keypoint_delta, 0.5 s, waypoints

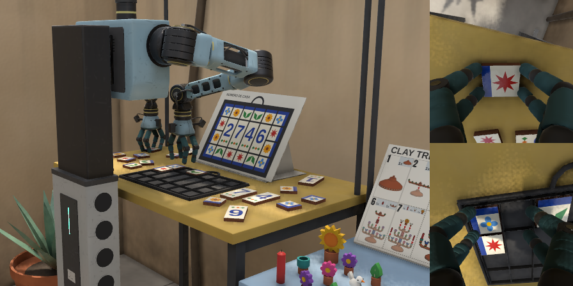R -108 393 1815, 0 100 1, 58 0 -81, 61, tips 19 -39 131, 19 38 131, -19 38 131, -19 -39 131. L -255 427 2153, 0 100 0, 60 0 80, 45, tips 19 30 130, 19 -31 131, -19 -31 131, -19 30 131. Base. Camera 442, 0 19 98, 100 -1 0

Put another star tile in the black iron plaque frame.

R617492396547500518453500479t500500500i500500500r500501500 L510469478492501489509501513t500491498i500517496m500516496r500485496 B500500500
